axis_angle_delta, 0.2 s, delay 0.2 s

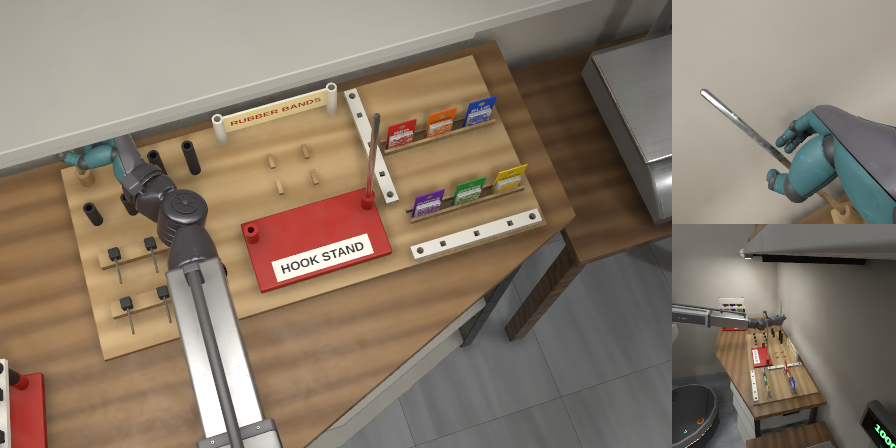R 931 56 182, 49 87 -5, 87 -49 4, 32, tips 15 25 122, 24 71 123, 7 72 123, -9 31 78, -19 32 71. Camera 230 -79 1324, 33 -15 -93, -39 -92 1

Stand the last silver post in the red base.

position: -0.1 -0.1 0.0; gripper: 3.0; thumb: 0.0 0.4 0.1; index: -0.1 -0.1 0.0; middle: -0.1 -0.2 0.0; ring: 0.0 0.0 0.0; little: 0.0 0.0 0.0
